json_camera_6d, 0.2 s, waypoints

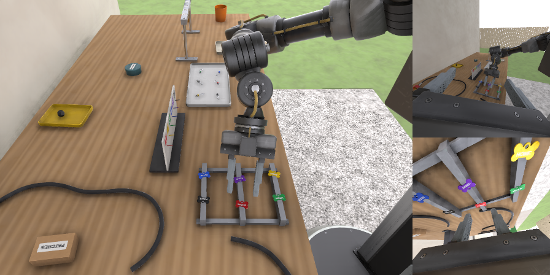R 79 110 588, -10 99 8, 99 11 -13, 44. L 121 124 204, -33 -59 74, 93 -6 36, 110. Base. Camera 547, -2 -73 -69
{"right": {"position": [0.079, 0.110, 0.588], "rotation": [0.141, -0.067, 0.988, 0.985, 0.108, -0.133], "gripper": 0.044}, "left": {"position": [0.121, 0.124, 0.204], "rotation": [0.169, -0.804, -0.570, 0.929, -0.063, 0.364], "gripper": 0.110}, "base": [0.000, 0.000, 0.000]}

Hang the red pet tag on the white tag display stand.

{"right": {"position": [0.079, 0.113, 0.589], "rotation": [0.141, -0.067, 0.988, 0.985, 0.108, -0.133], "gripper": 0.044}, "left": {"position": [0.121, 0.124, 0.204], "rotation": [0.169, -0.804, -0.569, 0.929, -0.062, 0.364], "gripper": 0.110}, "base": [0.001, 0.000, 0.000]}
